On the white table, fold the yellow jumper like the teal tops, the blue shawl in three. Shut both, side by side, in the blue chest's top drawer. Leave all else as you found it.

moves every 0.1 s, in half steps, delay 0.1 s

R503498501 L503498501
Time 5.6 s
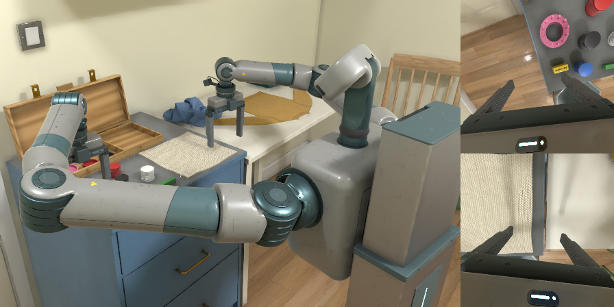C527 R495679625500600500575500566128e579621626 L400668510500600500575500566128e416613427

E491498
E467493
E433485
E400478
E377473
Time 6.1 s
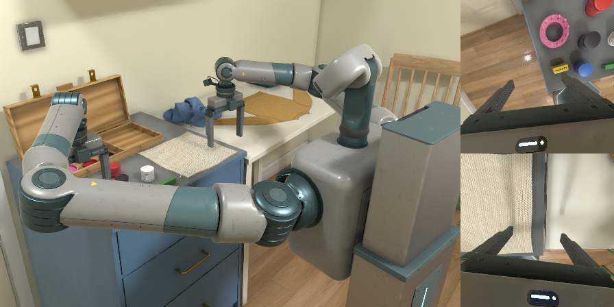C527 R495679626500600500575500566128e579621626 L400668510500600500575500566128e416613427

E369472
E377473
E399478
R503498499 L503496499 E433485
hold
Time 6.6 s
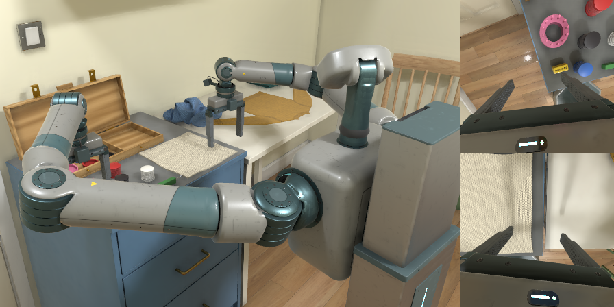C527 R495679626500600500575500566128e579621626 L400668510500600500575500566128e416613427

hold
hold
hold
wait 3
R502496500 L502494500
R502486500e496490500 L502486500e500488506
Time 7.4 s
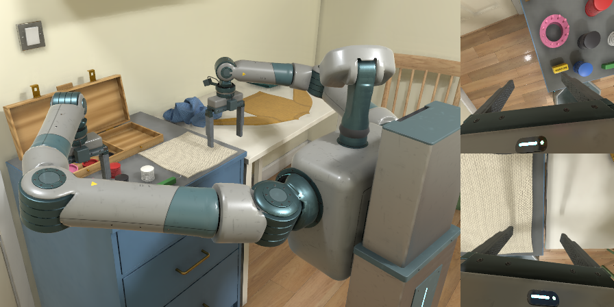C527 R495679626500600500575500566128e579621626 L400668510500600500575500566128e416613427

R502474498e496478500 L502474500e500476506
R502460498e496464500 L504460498e500462506
R504450498e496456500 L504448498e500456506
R502438500e496450498 L502438500e500450506
R502442500e496450498 L502440500e499450508
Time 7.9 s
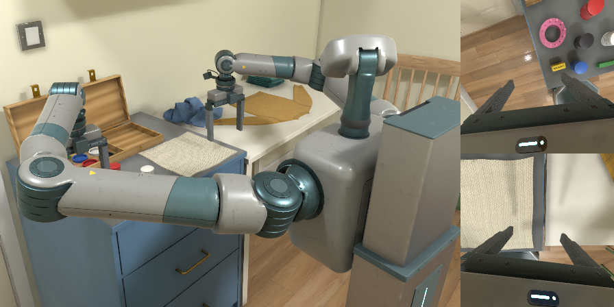C527 R495670625500600500575500566128e579613626 L400659510500600500575500566128e416605427

R502450500e496456500 L502450500e500454506
R504454500e496458500 L502454500e498454506
R502448500e496452500 L502448500e500450506
R502448498e496452500 L504446500e500450506
R502448498e496452500 L504446498e500452506
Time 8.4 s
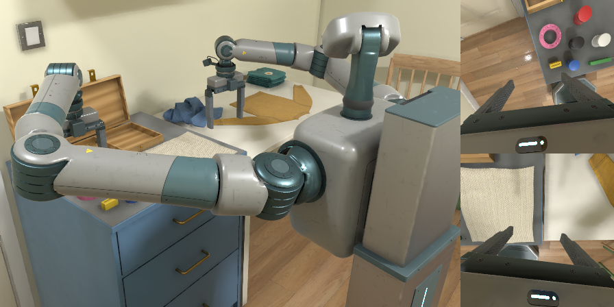C527 R495658626500600500575500566128e579602626 L400648510500600500575500566128e416594427

R504452498e496454500 L504450498e500454506
R502454500e496456500 L502452500e500456506
R502454500e496458500 L502454500e500456506
R502452500e496458500 L502452500e500454506
R504452500e496458500 L504454500e500454506
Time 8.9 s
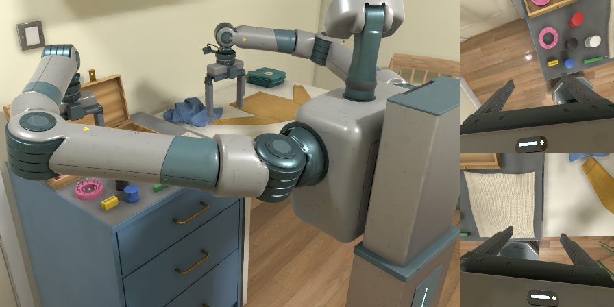C527 R494648626500600500575500566128e579591626 L400637510500600500575500566128e416583427

R504452498e496458500 L504452498e500456506
R504456498e496460500 L504454498e498458506
R502452498e496454500 L502448500e498454506
R502448500e496450500 L502448500e500448506
R502446500e496450500 L502446500e500448506
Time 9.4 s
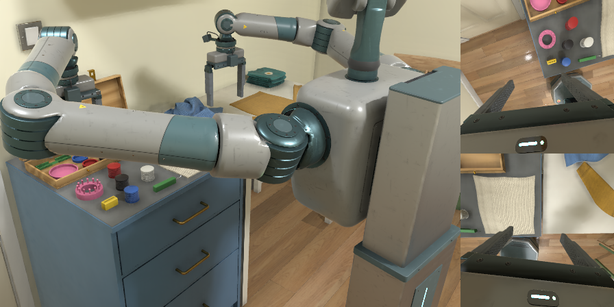C527 R495639625500600500575500566128e579583626 L400628510500600500575500566128e416575427

R504450500e496452500 L504450500e500450506
R504458500e496458500 L504456500e498454506
R504470500e496466500 L504468498e498464506
R502482500 L502480498e498480506
Le500490504
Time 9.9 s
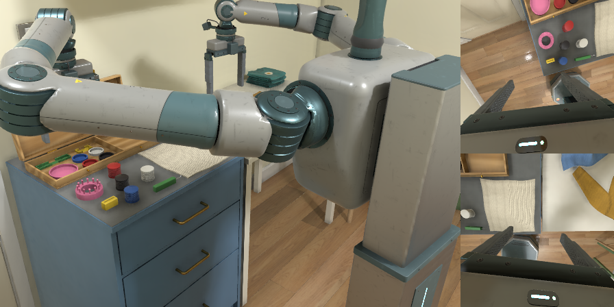C527 R495629626500600500575500566128e579571626 L400618510500600500575500566128e416564427

hold
hold
hold
hold
hold
E488502
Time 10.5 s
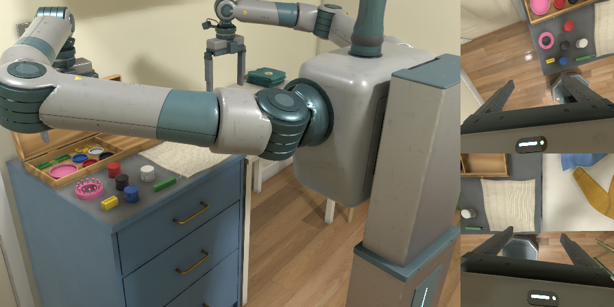C527 R495629626500600500575500566128e579571626 L400618510500600500575500566128e416563427

E462507
E429512
E402516
E393518
E404516
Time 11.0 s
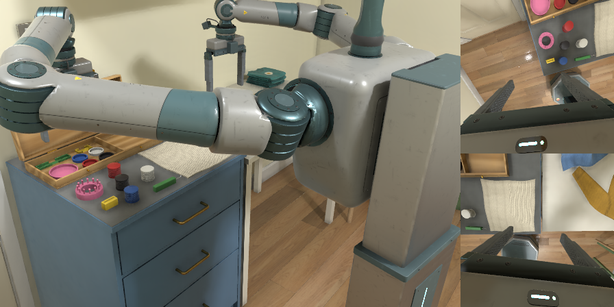C527 R495629626500600500575500566128e579571626 L400618510500600500575500566128e416563427

E434511
hold
hold
hold
hold
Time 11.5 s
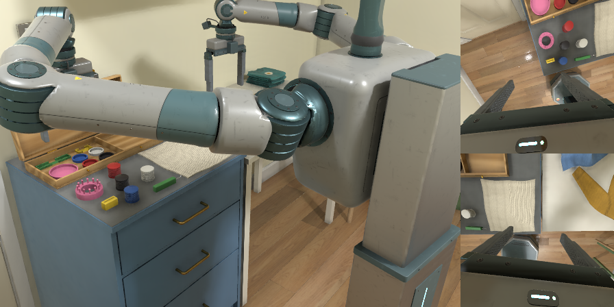C527 R495629626500600500575500566128e579571626 L400618510500600500575500566128e416563427

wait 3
E510501
E532504
E564508
E596512
E624515
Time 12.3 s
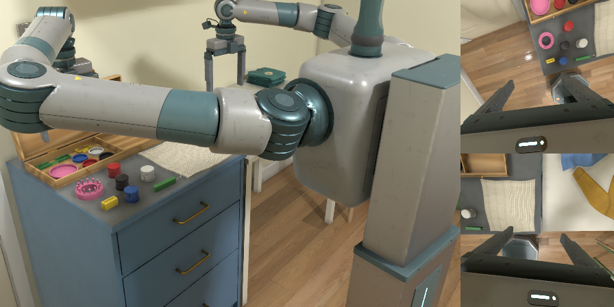C527 R495629626500600500575500566128e579571626 L400618510500600500575500566128e416563427

E642517
E649518
E645517
E630516
E606513
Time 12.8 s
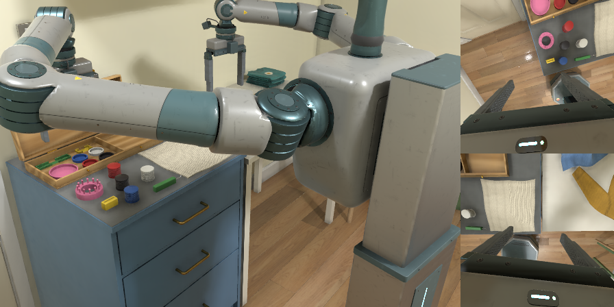C527 R495629626500600500575500566128e579571626 L400618510500600500575500566128e416563427

E573509
hold
hold
hold
hold
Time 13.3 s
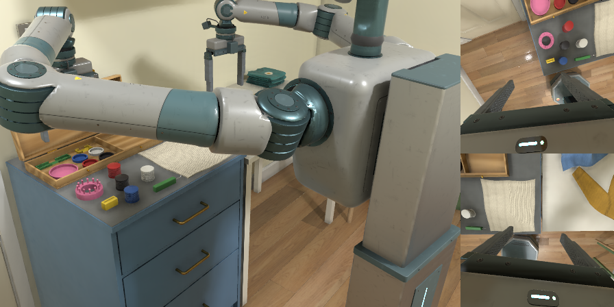C527 R495629626500600500575500566128e579571626 L400618510500600500575500566128e416563427

hold
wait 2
B500499500
B502495501
B505489502
B508482503
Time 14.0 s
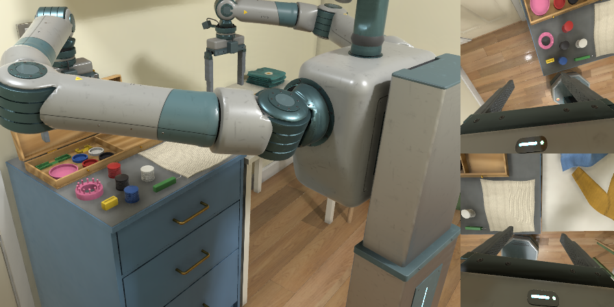C527 R495629627500600500575500567128e580571628 L401618511500600500574499567128e417563428

B510476503
B512471504
B515465505
B517460506
B519455507
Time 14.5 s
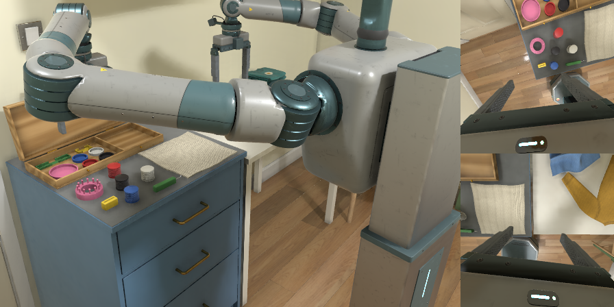C527 R500629643500600500573500568128e585571645 L408618525500600500573500568128e426563443

B521451507
B523447508
B524443508
B526440509
B527438509
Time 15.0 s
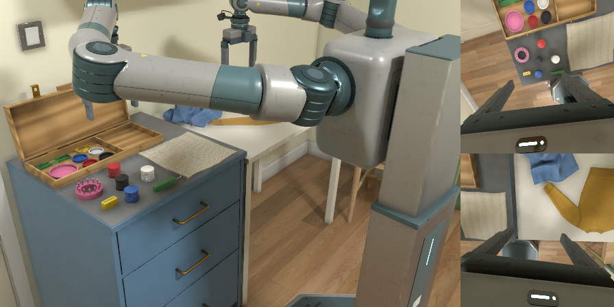C527 R508629667500600500572500570128e592571668 L419618547500600500572500570128e437563462

B528436509
B528434509
B528433510
B528434510
B528434510
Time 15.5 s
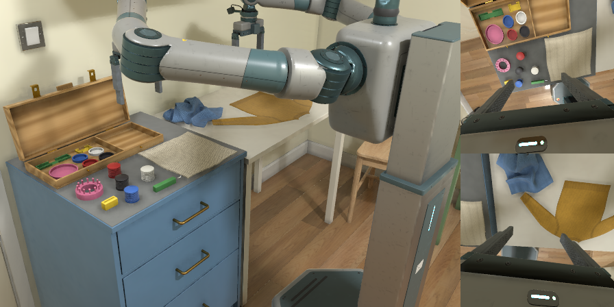C527 R518629703500600500569500573128e602571711 L434618579500600500569500573128e457563498

B528435509
B528437509
B527439509
B525442509
B523445508
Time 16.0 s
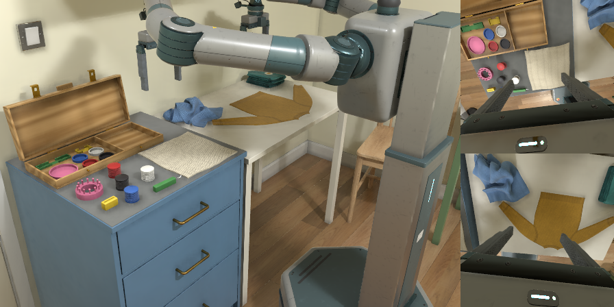C527 R525629735500600500566500575128e609571745 L445618608500600500566500575128e471563527

B522449507
B520453507
B518458507
B516462506
B514468504
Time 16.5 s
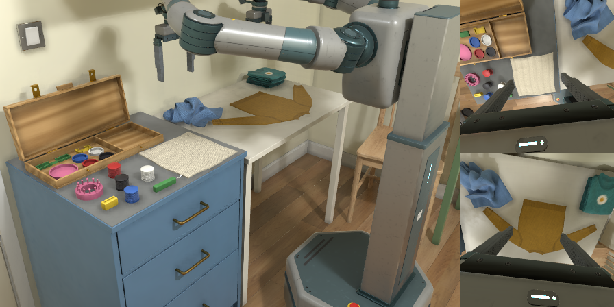C527 R530629758500600500564500577128e614571771 L454618629500600500564500577128e482563549

B511474504
B508480503
B506485502
R502496496 B503492501
hold
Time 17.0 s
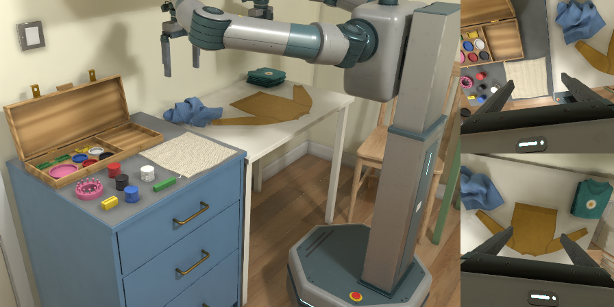C527 R532629768500600500563500577128e615571781 L457618638500600500563500577128e485563558

hold
hold
B506497500
B516490501
B528484502
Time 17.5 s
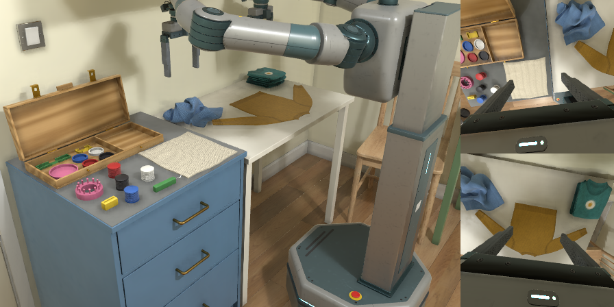C527 R531628769500600501563499577128e614571784 L456618639500600501563499578128e484563562

B536480503
B538479502
B534481502
B524487502
B511494501
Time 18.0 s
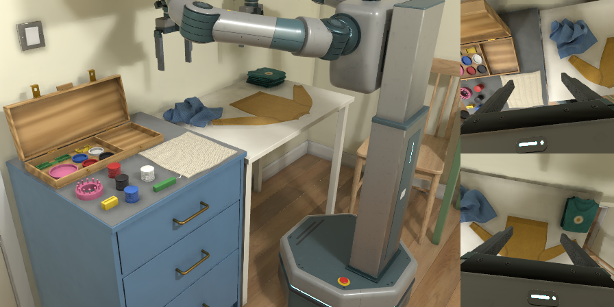C527 R521630789500600499563500578128e605571803 L447618660500600500563500578128e477563579

hold
hold
hold
hold
hold
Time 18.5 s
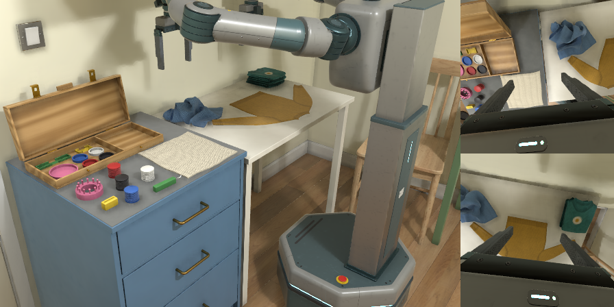C527 R521629788500600500563500578128e605571803 L448618658500600500563500578128e477563579

hold
hold
hold
hold
hold
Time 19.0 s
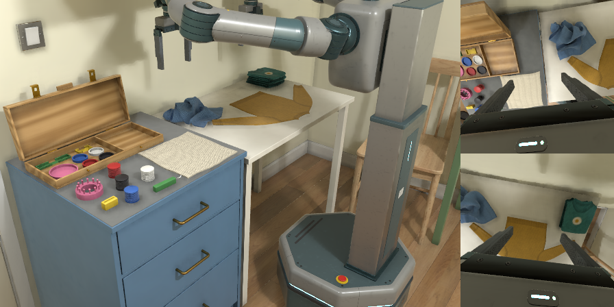C527 R522629789500600500563500578128e605571803 L448618659500600500563500578128e477563579

hold
R498500481500504500496
R490500459500506500488
R480502431500512500500
R473506412500516500492
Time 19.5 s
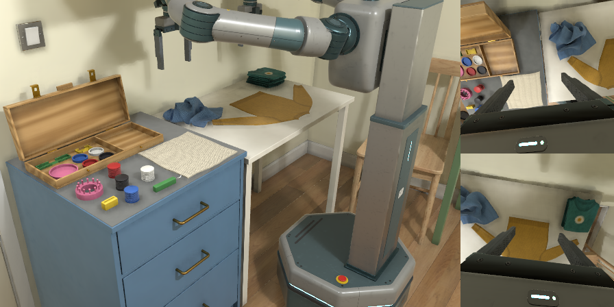C527 R519629783500600500566500576116e602571802 L448618659500600500563500578128e477563579

R469512401500518500500
R468516400500518500492
R471520403498518501500
R472524404498518501492
R473528409498518501500
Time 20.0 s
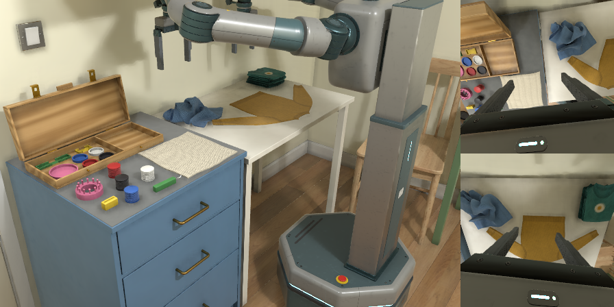C527 R512633761500600500576500565092e590573794 L447618659500600500563500578128e477563580

R473530412500518500491
R472532414500518500500
R474534416498518501492
R473538419498518501500
R476540422500518503492
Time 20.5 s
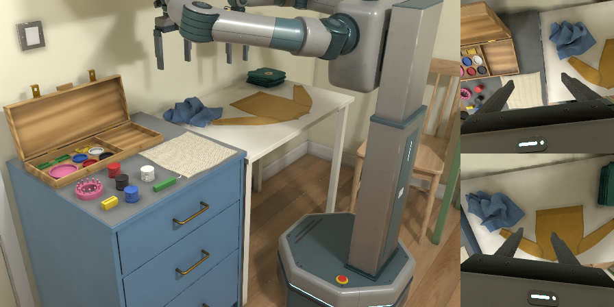C527 R505641741501600500584499554075e578577785 L447618659500600500563500578128e477563580

R474542423501518502500
R475544428500518500492
R475546428498518501500
R476546432500518503492
R477548434500518503500
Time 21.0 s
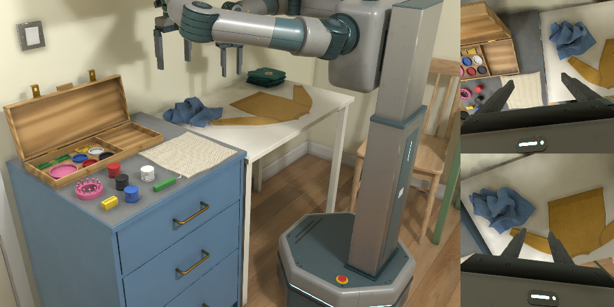C527 R499652725500600500591500541051e568583774 L447618659500600500563500578128e477563580

R477548436500518500495
R477550439498518501500
R478556441498516501496
R479564445500514503500
R479570448501512502496
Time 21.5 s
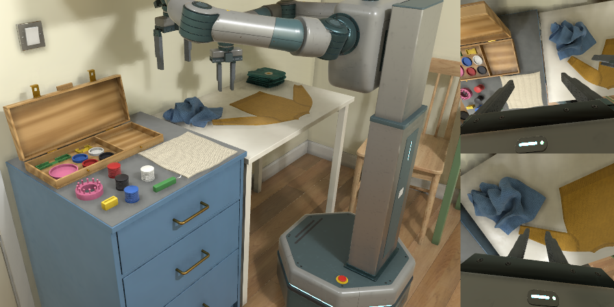C527 R493664711500600500596500529042e561591763 L447618659500600500563500578128e477563580

R481576451501512502500
R484578454500512500500
R486570463498512501500
R489554473
R496530485500506503500
